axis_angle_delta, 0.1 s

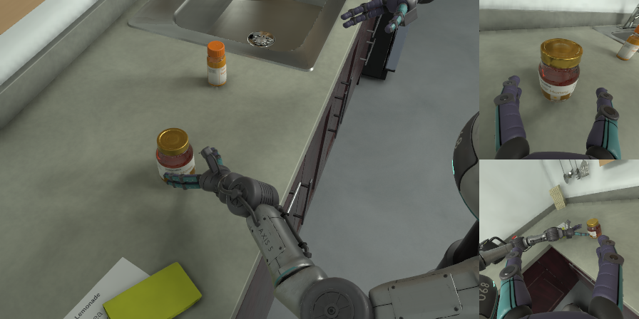R 304 -157 290, 51 84 -19, 75 -55 -36, 83, tips 0 -50 96, 8 49 97, -8 49 97. L 528 66 75, 83 -42 -36, -44 -90 1, 83, tips 0 50 96, 8 -49 97, -8 -49 97. Camera 246 535 718, 25 -61 -76, -92 -38 0

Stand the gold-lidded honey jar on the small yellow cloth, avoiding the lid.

right position: 0.0 0.0 0.0
left position: 2.5 -1.2 -1.7; rotation: 0.52 -0.80 0.30 0.1
